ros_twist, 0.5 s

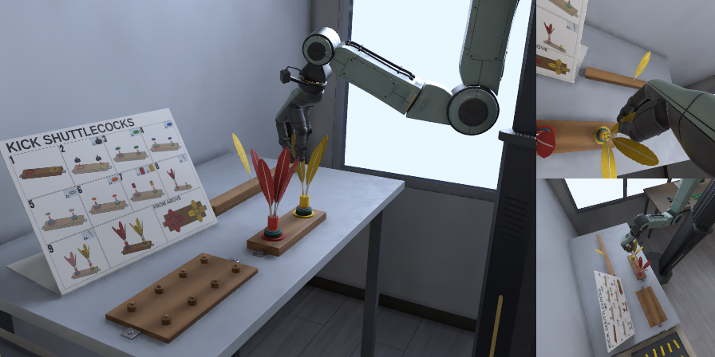R 375 251 1002, -28 0 -96, 96 0 -28, 0, tips 19 49 148, 30 63 150, 6 63 149, -13 51 68. Base. Camera -632 945 1344, 81 -49 -31, -52 -85 1

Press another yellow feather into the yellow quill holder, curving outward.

twist: {linear: {x: 0.000, y: -0.008, z: -0.003}, angular: {x: -0.01, y: 0.00, z: -0.24}}
gripper: {position: 0.000}
thumb: {thumb_x: 0.000, thumb_y: 0.000, thumb_z: 0.000}
index: {index_x: 0.000, index_y: 0.000, index_z: 0.000}
middle: {middle_x: 0.000, middle_y: 0.000, middle_z: 0.000}
ring: {ring_x: 0.000, ring_y: 0.000, ring_z: 0.000}
cmd_vel: {linear: {x: 0.000, y: 0.000}, angular: {z: 0.000}}
